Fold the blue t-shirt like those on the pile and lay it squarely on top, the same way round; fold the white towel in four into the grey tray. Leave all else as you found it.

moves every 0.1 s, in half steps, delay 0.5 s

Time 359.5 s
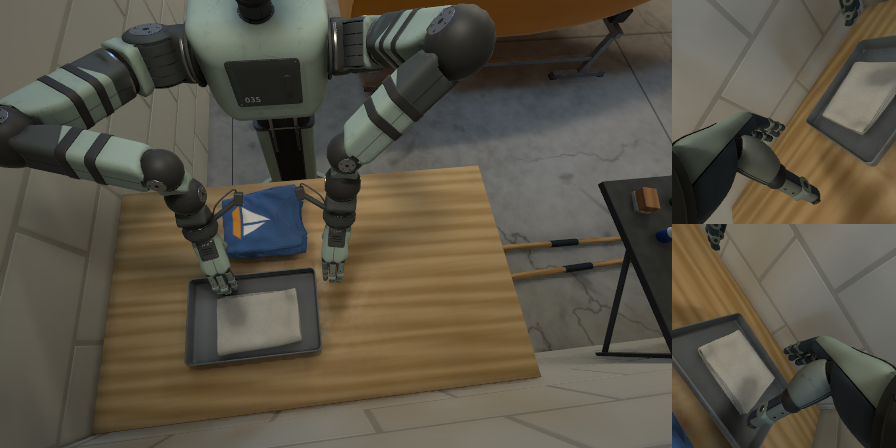C570 R447681288500600500528500404081t512489603i518589604m503589605r489590602e380610323 L504681294500600499507501600080t512510603i518412605m503411606r489410602e546582344

hold
hold
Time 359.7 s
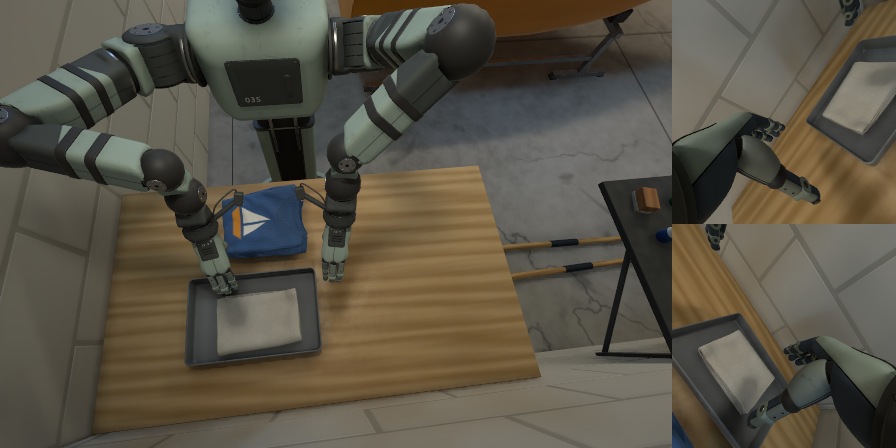C570 R447681288500600500528500404081t512489603i518589604m503589605r489590602e380610323 L504681294500600499507501600080t512510603i518412605m503411606r489410602e546582344

done
